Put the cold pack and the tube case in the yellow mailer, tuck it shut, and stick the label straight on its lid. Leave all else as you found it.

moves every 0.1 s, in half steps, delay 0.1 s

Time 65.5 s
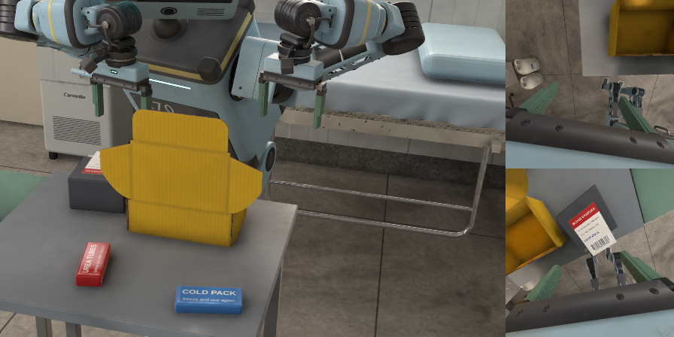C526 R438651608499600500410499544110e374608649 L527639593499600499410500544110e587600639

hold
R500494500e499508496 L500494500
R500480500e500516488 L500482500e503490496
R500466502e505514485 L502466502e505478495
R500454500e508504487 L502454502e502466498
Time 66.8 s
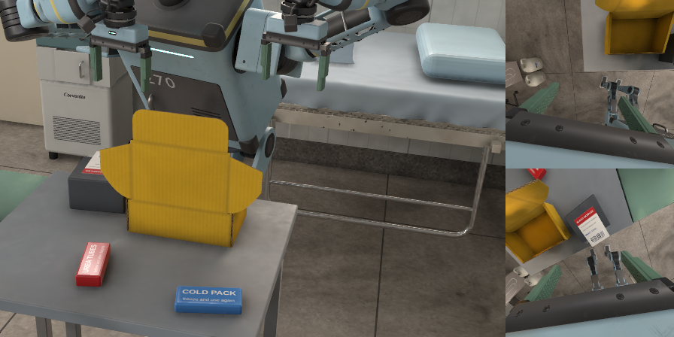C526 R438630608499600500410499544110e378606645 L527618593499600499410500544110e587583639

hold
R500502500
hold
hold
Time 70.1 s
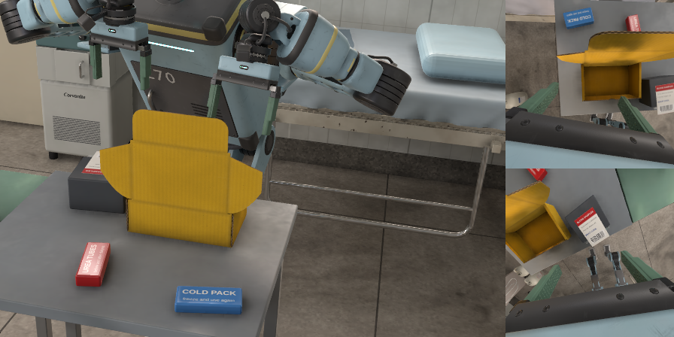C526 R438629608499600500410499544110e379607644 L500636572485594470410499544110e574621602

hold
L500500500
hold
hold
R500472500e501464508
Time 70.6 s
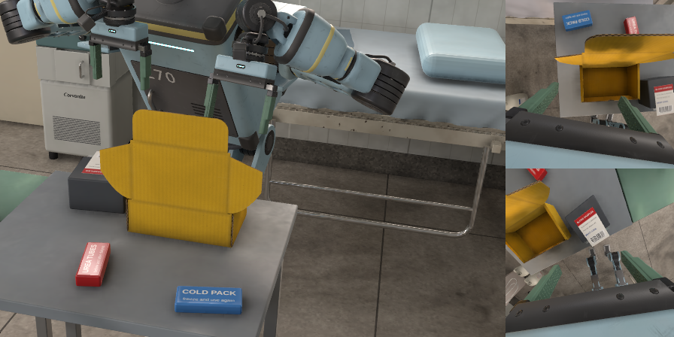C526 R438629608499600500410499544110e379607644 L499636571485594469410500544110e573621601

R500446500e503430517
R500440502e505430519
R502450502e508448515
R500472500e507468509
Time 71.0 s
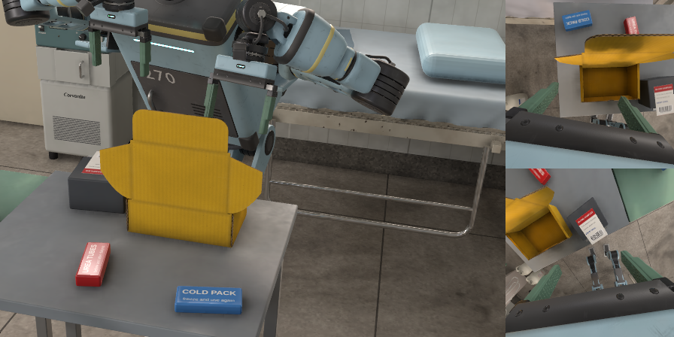C526 R438620608499600500410499544110e379596647 L499635571485594469410500544110e573621601

R500492498
hold
hold
B501500501
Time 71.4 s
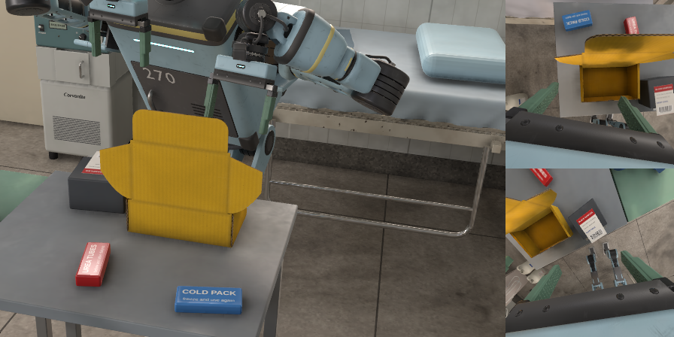C526 R438617608499600500410499544110e380592648 L499636571485594469410500544110e573621601

B508502508
R500500500 B522505521
B537508536
B548511546
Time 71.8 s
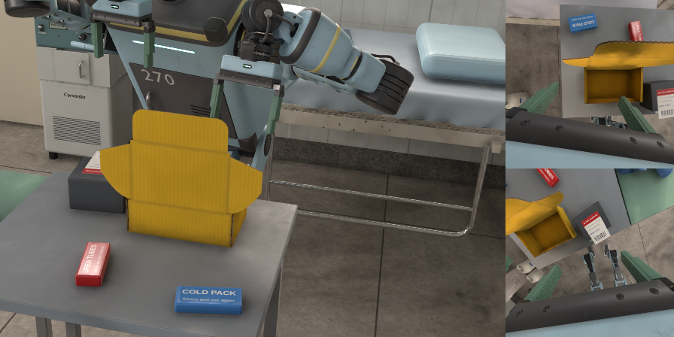C526 R441616601499600499409499540110e381592642 L504635568486594468408500540110e575621600

B553513551
B553513551
B546511545
B535508534
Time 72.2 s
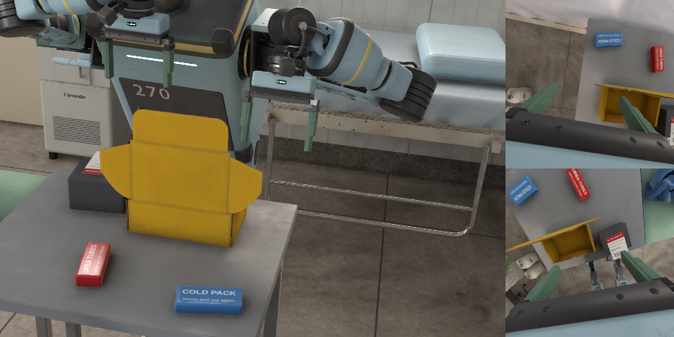C526 R453617573499600500403499526110e388592606 L521636549491594467403500525110e586621594

B520504520
hold
L499496508
hold
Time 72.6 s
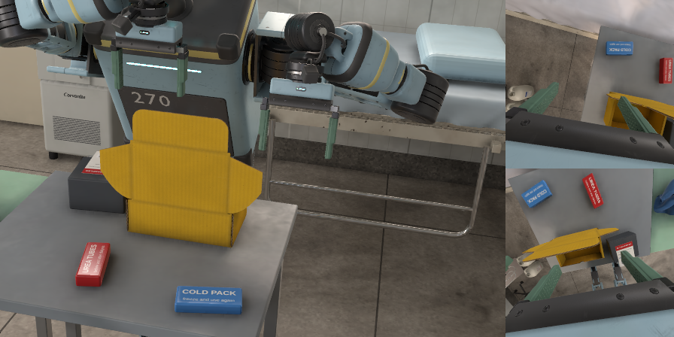C526 R459617565499600500402499521110e393592590 L527636545493594467402500520110e592621592

hold
hold
hold
hold
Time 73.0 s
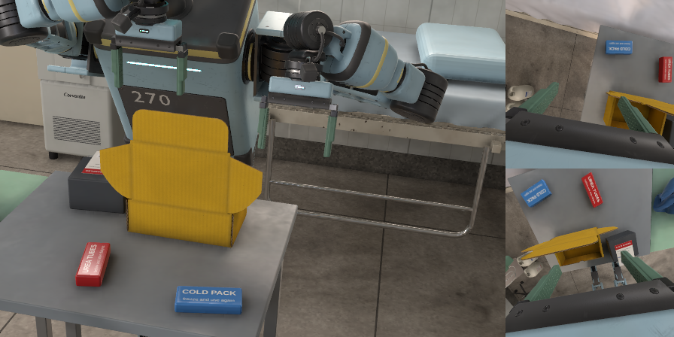C526 R458617565499600500402499521110e393592591 L527636545493594467402500521110e592621592

R484510476498498499493e487490505 L482510475500518500496
R468522447497494501482e476482511 L464524447503538499489
R452530425496494500500e473480512 L447534425503554497500
R445534415494492499489e477500503 L439536415502564496482
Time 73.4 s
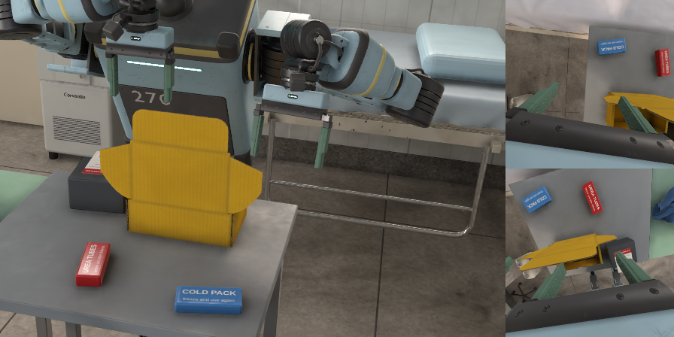C526 R454620558499600499402499519092e390590592 L522639538487594470408500539110e589623589

R443538410494492499500e483520495 L436540411502568496500
R445544411494490499492 L436538411503570499493
R450558419493490501500 L438540412503570499500
R458576432491490500500 L440544413501570498495
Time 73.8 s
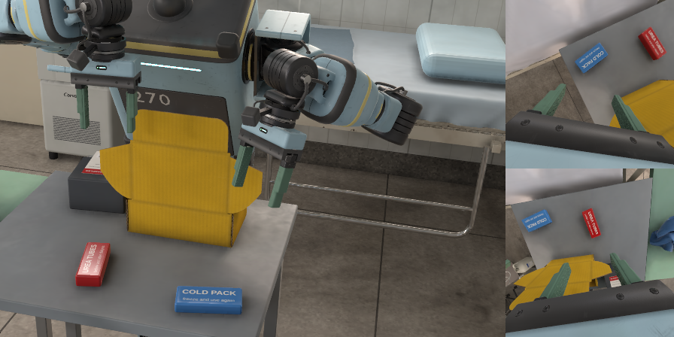C526 R442629539499600494401500512073e386593592 L508647518476595481439500579085e576627576

R470592454491490500500 L446556422502572496500
R482602475493490501500e472550494 L455568437502570496500
R494608489494492499500e474550495 L468582464501552498500
R500608496494492499497e477552497 L480590487500534500500e479518493
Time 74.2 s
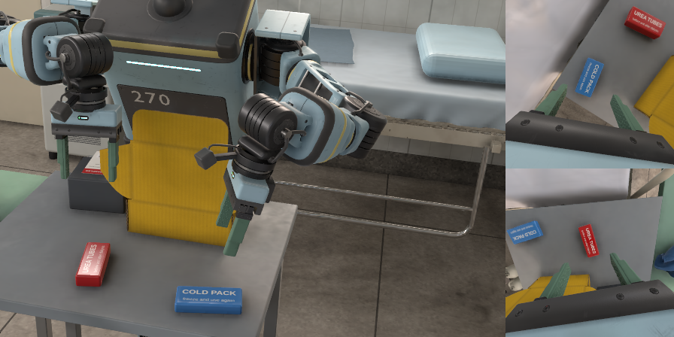C526 R436650530499599489400500504073e382604589 L498661503472596496486500599080e557630565

R502602496496494500500 L486580498500516500500e489532500
R502592494 L487558499
R501574494498500499500 L491532500
R499558493
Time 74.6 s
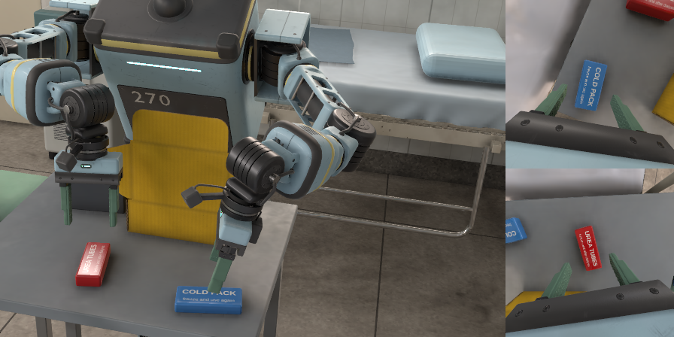C526 R436671529500599487400500501070e379615588 L494676502472596500497499600080e552636565

R500530496
hold
hold
hold
hold
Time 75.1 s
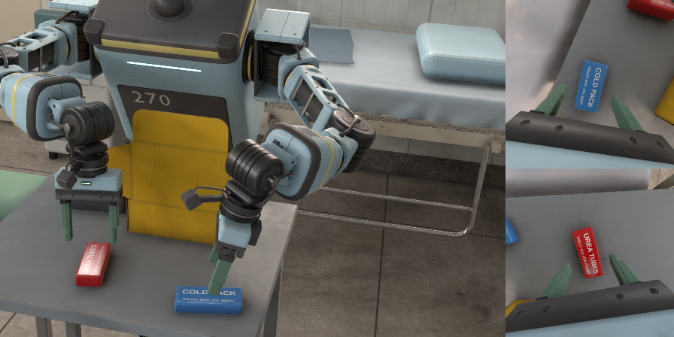C526 R436677528500599486400500501070e379620588 L494676502472596499497500600080e553637565

R500500500 L498524504500502500496
L497546507500504500489
L493554506
L490546502497500501497
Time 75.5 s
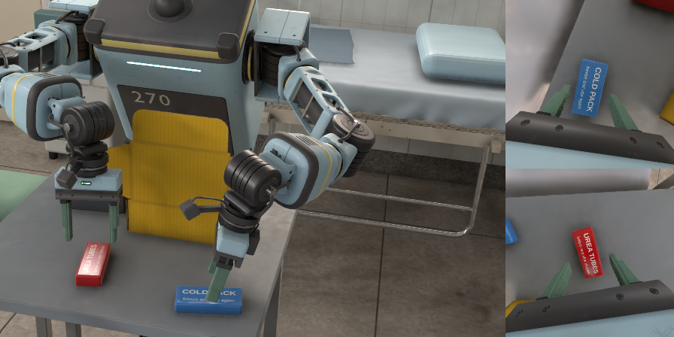C526 R436677528500599486400500501070e379619588 L494683503473596500498500600069e553640565

L491534500
L496520500500500500482
L496508500
L498504499
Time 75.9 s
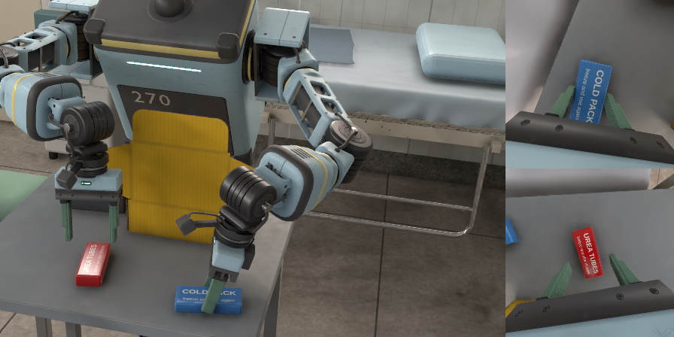C526 R436677528500599486400500501070e379619588 L492689503472596499498501600055e552643566

L500504500
L500498500
L500472500500500500490
L502436501
L503404503500498500500
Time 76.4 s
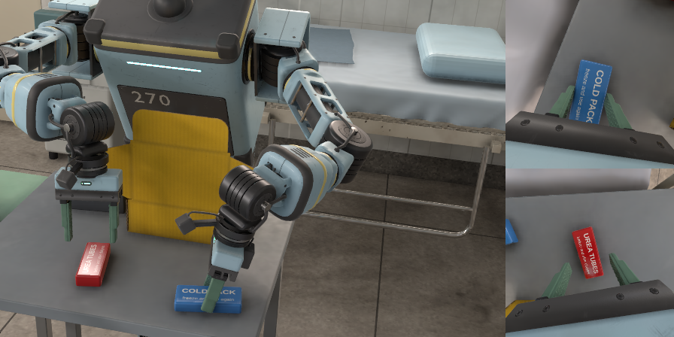C526 R436677528500599486400500501070e379620588 L492687503472596499498500600054e552643566

L507392509501496498500e508446492
L522394525500490500500
L539406545500482500500
L554420562500476500500
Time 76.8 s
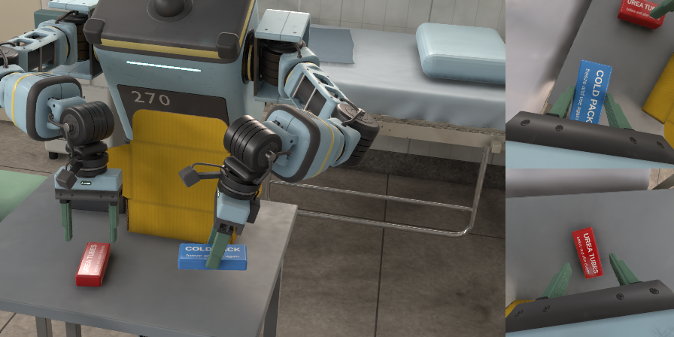C526 R436677528500599486400500501070e379619588 L494665506472596498494501600054e555633565

L561428570500472500500
L564432573502470501500
L563432575502470501500
L563432575500470500500e566470548
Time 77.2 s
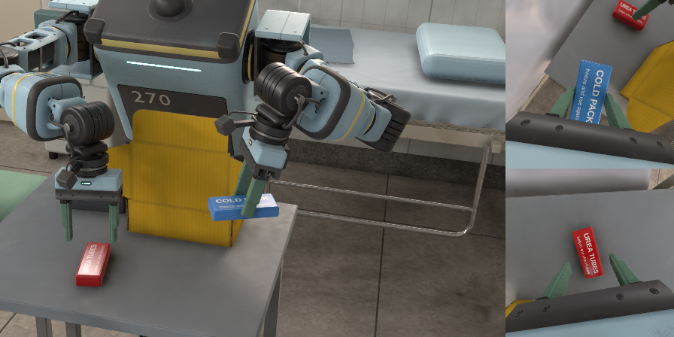C526 R436677528500599486400500501070e379619588 L507649521473596492474501597054e571628573

L561434575500470500500e561470550
L557440584502468501500e559472556
L546450590502466501500
L524474600501464498500
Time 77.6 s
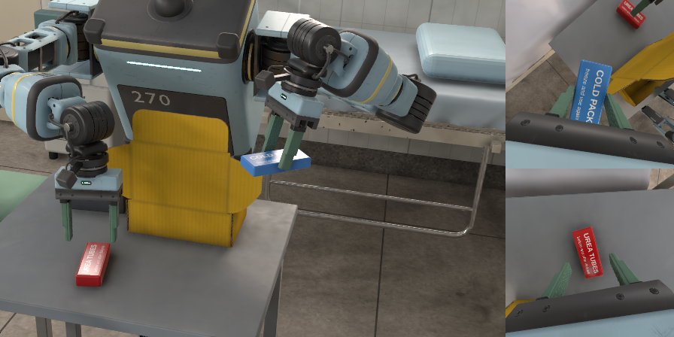C526 R436677528500599486400500501070e379619588 L520634538475596486453501588054e585622584

L496500605500464500500
L468524599500466500500
L445542587502466501500
L424552565502468501500
